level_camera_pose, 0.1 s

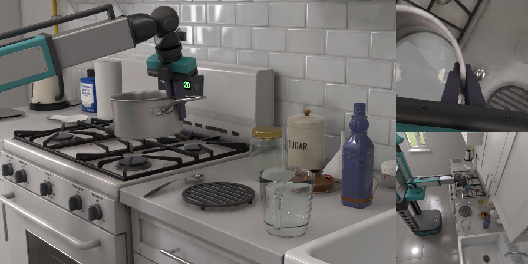R -59 325 1679, 10 95 29, 86 6 -50, 9. Camera 497, -1 22 98, 100 2 0
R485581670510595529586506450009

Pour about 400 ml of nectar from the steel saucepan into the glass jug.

R490575659508595529582510444000
